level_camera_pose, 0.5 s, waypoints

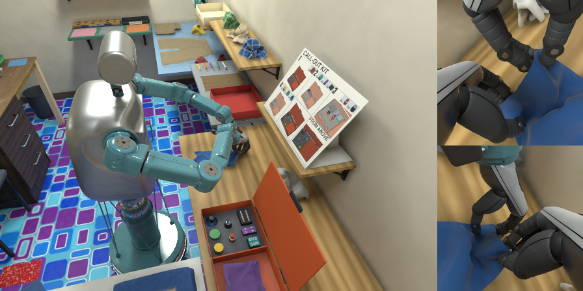R 97 941 1003, -2 100 -3, 73 4 68, 0, tips 17 45 122, 23 56 124, 4 55 124. L 107 996 1070, -9 98 -20, -98 -5 19, 21, tips 16 -32 122, 21 -66 124, 4 -71 124. Base. Camera 1012, 0 66 75, 100 0 0
R524735501498600497573504568000t500500500i500500500m500500500 L527749518491598480402495519021t500500500i500500500m500500500 B500500500

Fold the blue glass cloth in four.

Rt501519491i497484493m500495498 L527749518491598480402495519010t500491498i500506499m500505500
